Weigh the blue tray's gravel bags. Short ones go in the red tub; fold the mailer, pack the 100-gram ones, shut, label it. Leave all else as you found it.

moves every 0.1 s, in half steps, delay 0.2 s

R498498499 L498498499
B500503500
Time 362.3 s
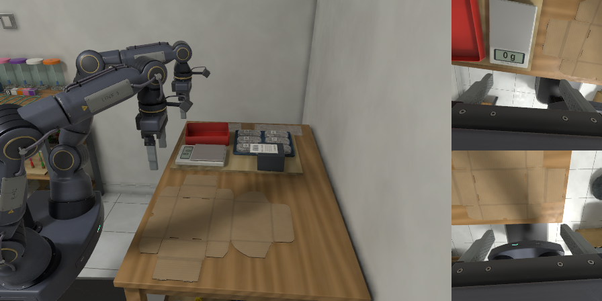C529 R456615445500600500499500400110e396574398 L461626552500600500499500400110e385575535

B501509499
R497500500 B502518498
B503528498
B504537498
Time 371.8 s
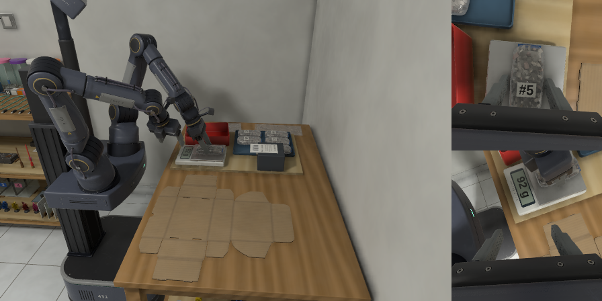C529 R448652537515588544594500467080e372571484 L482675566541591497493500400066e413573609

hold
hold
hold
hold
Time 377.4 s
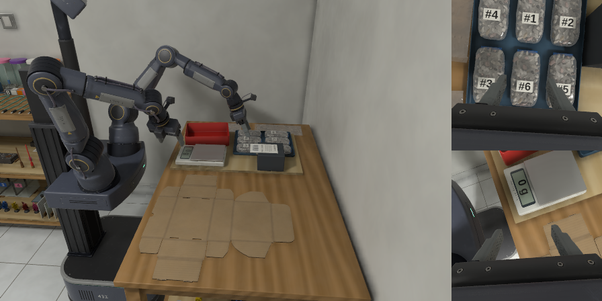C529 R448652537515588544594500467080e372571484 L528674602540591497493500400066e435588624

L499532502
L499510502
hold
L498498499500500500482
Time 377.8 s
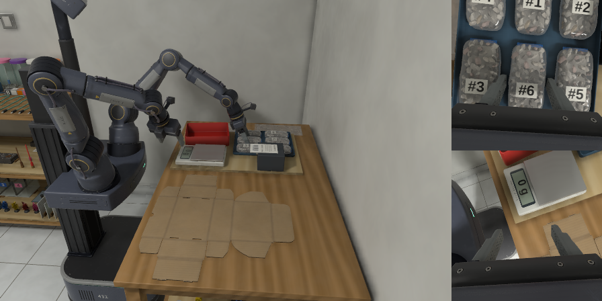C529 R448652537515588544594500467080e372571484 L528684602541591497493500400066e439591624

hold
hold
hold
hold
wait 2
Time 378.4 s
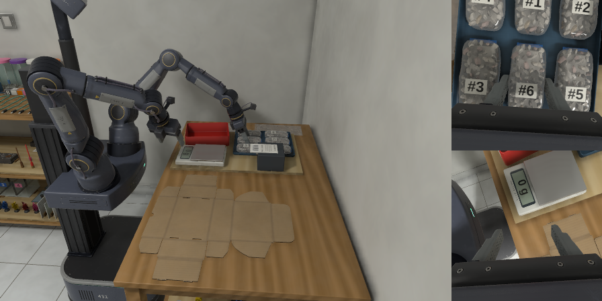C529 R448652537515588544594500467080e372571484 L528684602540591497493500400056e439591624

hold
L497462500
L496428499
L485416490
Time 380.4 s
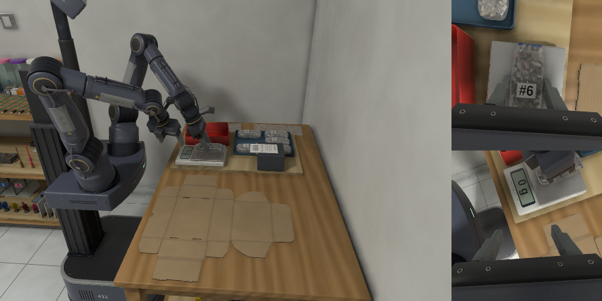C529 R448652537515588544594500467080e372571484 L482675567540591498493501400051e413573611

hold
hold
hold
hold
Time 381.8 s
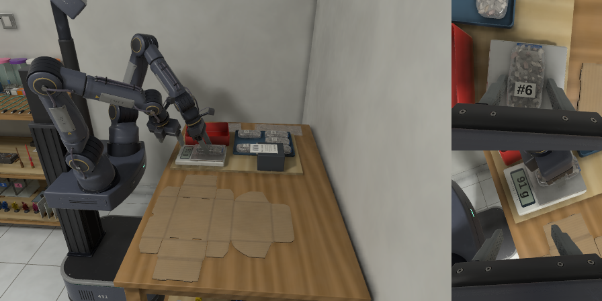C529 R448652537515588544594500467080e372571484 L482675567541591498493501400066e414573610

hold
hold
hold
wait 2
L499484507
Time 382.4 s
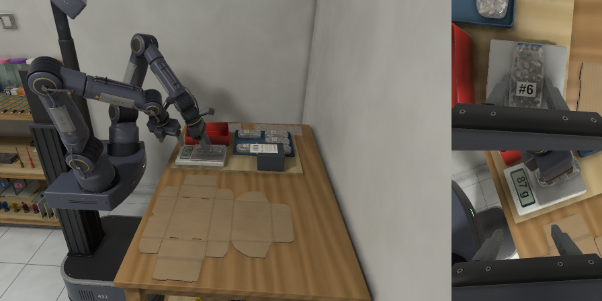C529 R448652537515588544594500467080e372571484 L482675567540591498493501400053e414573610

L500452521
L503438548498498499500
L506460580498494499500
L509488604500492500500
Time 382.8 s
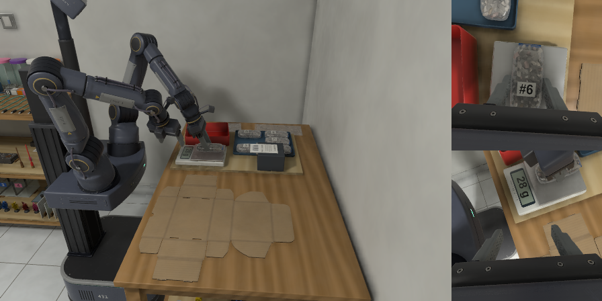C529 R449652537515588545594500467080e372571484 L482671568540591498493501400051e412572613

L511498614500492500500
L508498611500492500500
L508498611500492500500
L510500613500492500500
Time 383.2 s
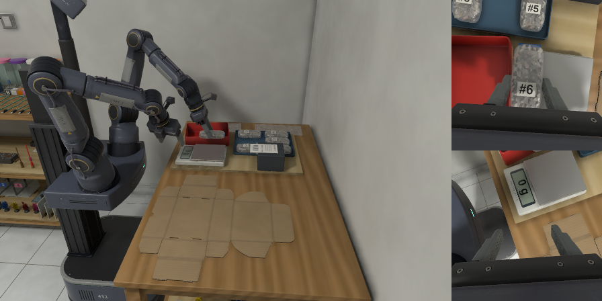C529 R448652537515588544594500467080e372571484 L484666588541591499498500400051e405571626

L510506610501494498500
L508518587501494498500
L503542551
L500562518
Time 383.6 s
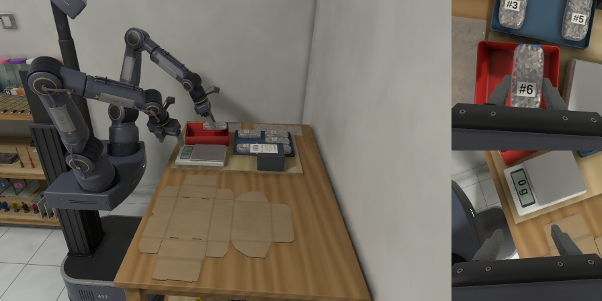C529 R448652537515588544594500467080e372571484 L487667612541591501503500400051e401571634

L498570506
L499554502500500500510
L498524499500500500509
L498504499
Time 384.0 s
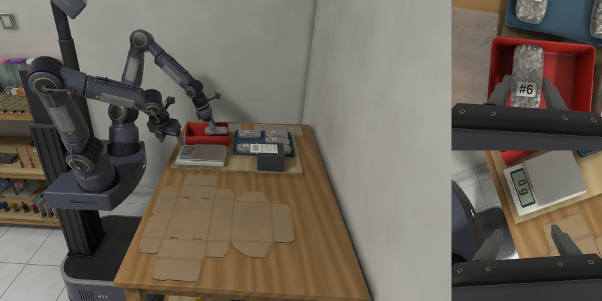C529 R449652537515588544594500467080e372571484 L488679619541591502505500400051e407573633

hold
hold
hold
hold
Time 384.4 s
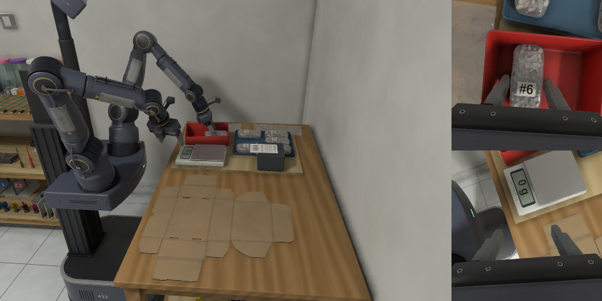C529 R448652537515588544594500467080e372571484 L488682619541591502505500400060e410573632

hold
L497462500
L503428500
L527424500500502500500
L555444501500504500503
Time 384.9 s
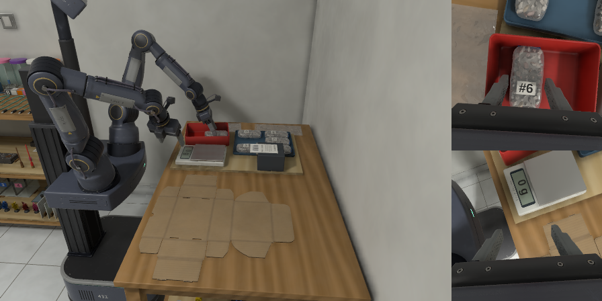C529 R449652537515588544594500467080e372571484 L488677619541591502505500400060e408573633

L582474503500504500500
L597498505500506500500
L604510503500506500500
L608510505501506498500
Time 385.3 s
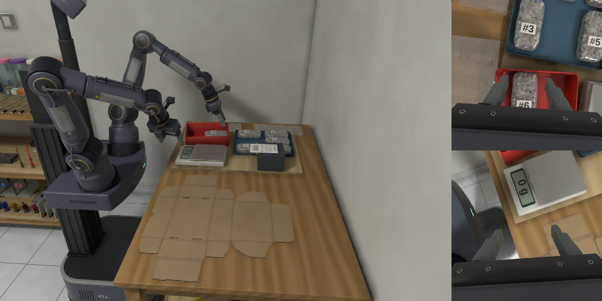C529 R449652537515588544594500467080e372571484 L501668619540591501502500400063e409574634

L606508503501506498500
L595508504498506499500
L560506505
L521500503501500498503
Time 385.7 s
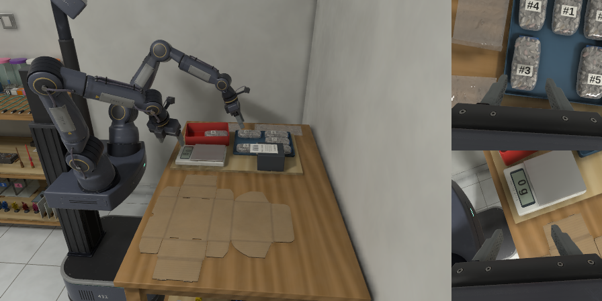C529 R448652537515588544594500467080e372571484 L524670620540592499497500400063e427583631

L500496500501500498500
R497498500
hold
hold
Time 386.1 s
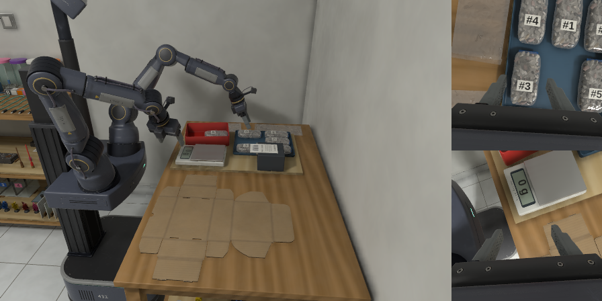C529 R448652537515588544594500467080e372571484 L529671620540592499496500400066e434588631

hold
L499522502501504498500
L499546502500506500500
L499556502500504500500
L499550502
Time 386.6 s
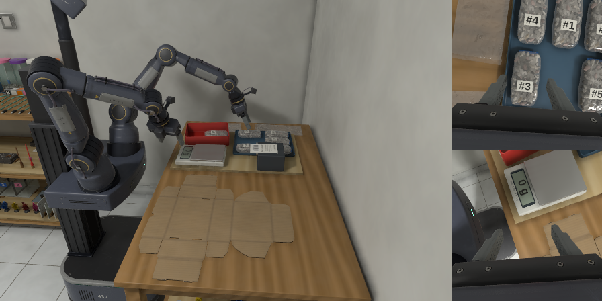C529 R448652537515588544594500467080e372571484 L530673621541591498495500400066e434588631

L497532500
hold
hold
L497506500499500502482
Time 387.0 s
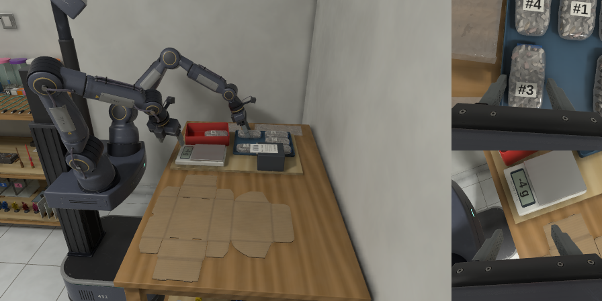C529 R448652537515588544594500467080e372570484 L530682621541591498493501400066e437591631

hold
hold
hold
hold
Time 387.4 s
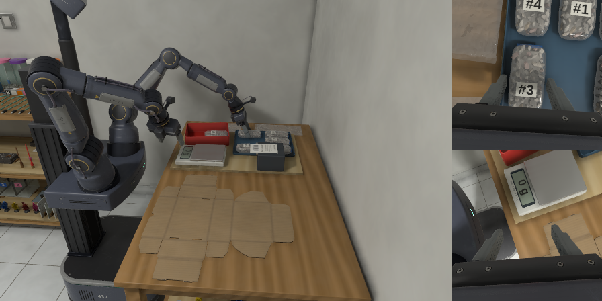C529 R448652537515588544594500467080e372571484 L530682622541591499494501400059e437591631

hold
hold
hold
L497468497
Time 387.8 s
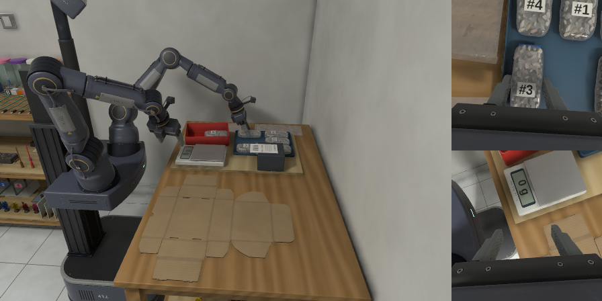C529 R448652537515588544594500467080e372571484 L530682621541591498493501400051e437591631

L495434493
L486414482
L470426468
L453454448
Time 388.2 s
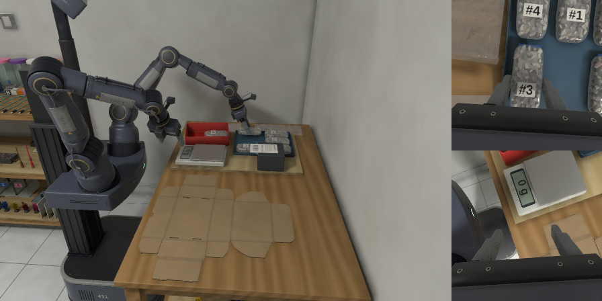C529 R449652537515588544594500467080e372571484 L529676621540591498493500400051e435589631

L437480429
L431496421
L430498419
L431498424
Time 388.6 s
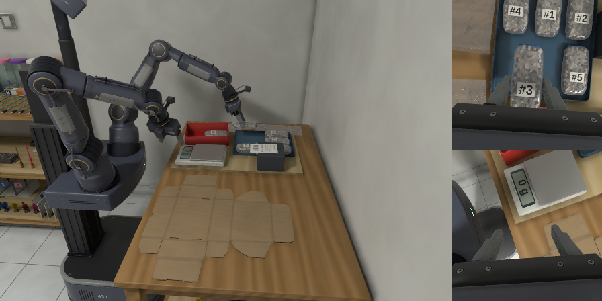C529 R448652537515588544594500467080e372571484 L520666610540591498493500400051e426581628

L430498422
L428498421
L430498422
L433500422
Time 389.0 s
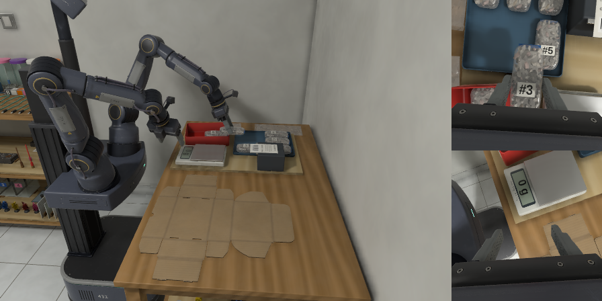C529 R448652537515588544595500467080e372571484 L505666593541591498493500400051e418575622

L434500423
L434508426
L442520438
L460538457
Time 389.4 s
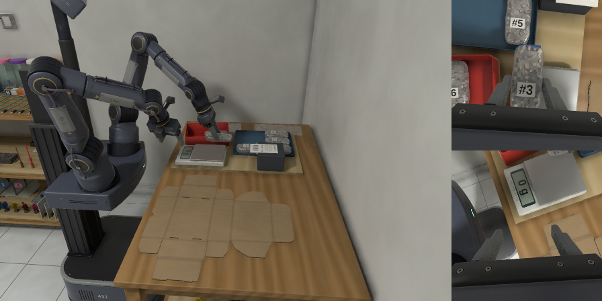C529 R448652537515588544595500467080e372571484 L491666576541591498493500400051e412572616

L482548481500502500515
L492536493
hold
hold
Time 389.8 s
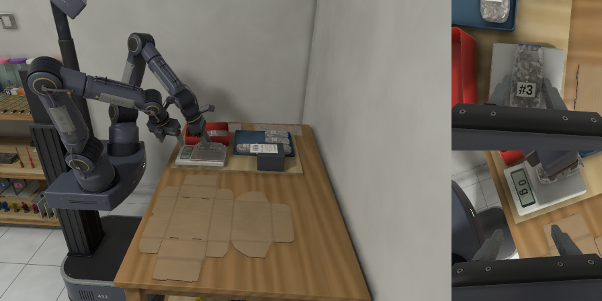C529 R448652537515588544594500467080e372571484 L482673567541591498493501400051e411572609

hold
hold
hold
hold
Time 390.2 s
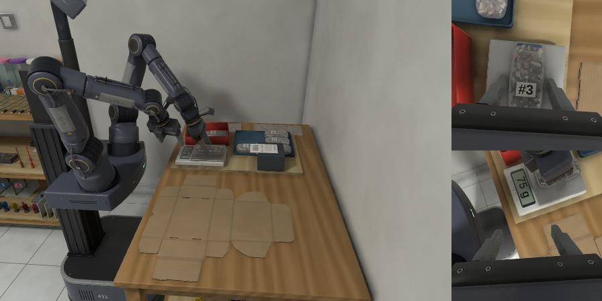C529 R448652537515588544594500467080e372571484 L482675566541591498493501400066e412572608

hold
hold
hold
L499500502500500500483
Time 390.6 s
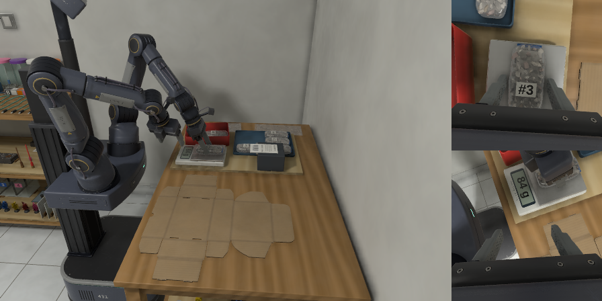C529 R448652537515588544594500467080e372571484 L482675566540591497493501400066e412572608

hold
hold
hold
hold
hold
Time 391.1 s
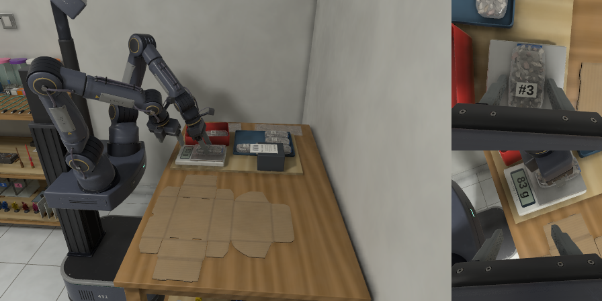C529 R448652537515588544594500467080e372571484 L482675566540591498493501400060e412572608

L496484505
L494454516498498499500
L488444535498496499500
L477462562500494500500
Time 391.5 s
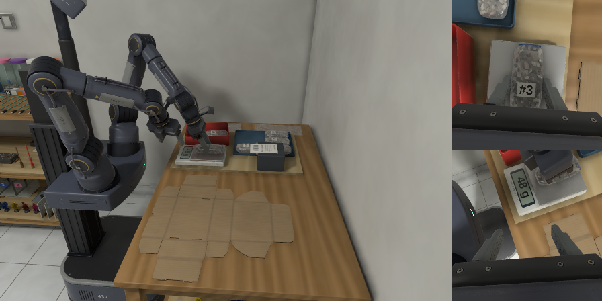C529 R448652537515588544594500467080e372571484 L482673567540591498493501400051e411572608

L468486584500492500500
L465496594500492500500
L466498593500492500500
L466498593500492500500
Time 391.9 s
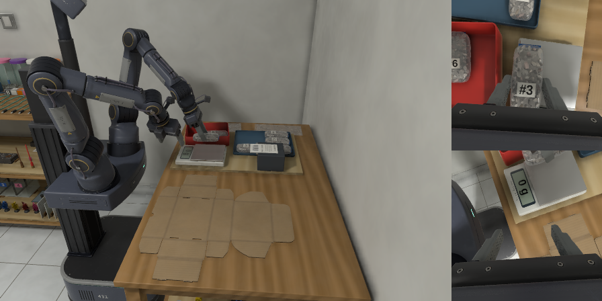C529 R448652537515588545595500467080e372571484 L477666581541591499497500400051e403569620

L467504586500494500500
L471516578502494501500
L479530557502494501500
L489546530
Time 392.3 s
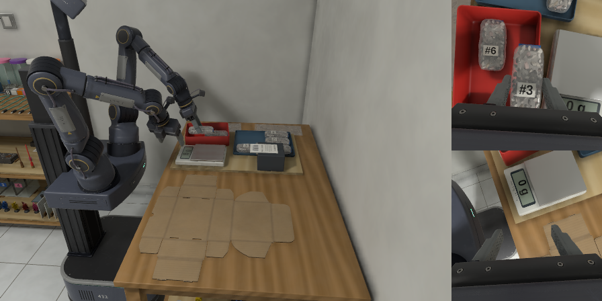C529 R448652537515588544595500467080e372571484 L470667600541591501502500400051e392569633

L495554509
L497558500
L497548500500500500509
L497524500
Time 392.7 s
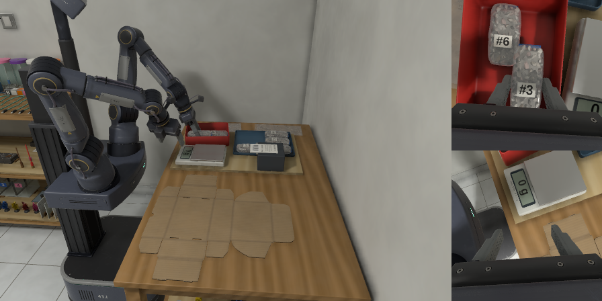C529 R448652537515588544594500467080e372571484 L468677606540591502505500400051e394569632

hold
hold
hold
hold
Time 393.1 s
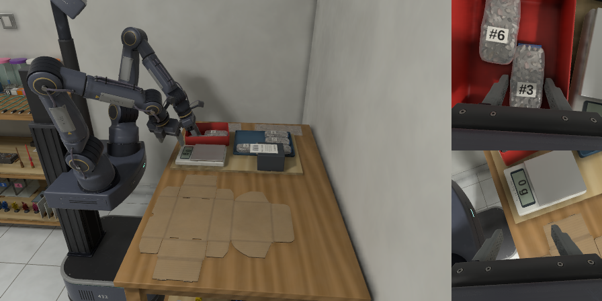C529 R448652537515588544594500467080e372571484 L468682606540592502504500400060e399569628

L498462499
L503428497
L519420490498500499500
L541438483497502497500
L569464473498504496500
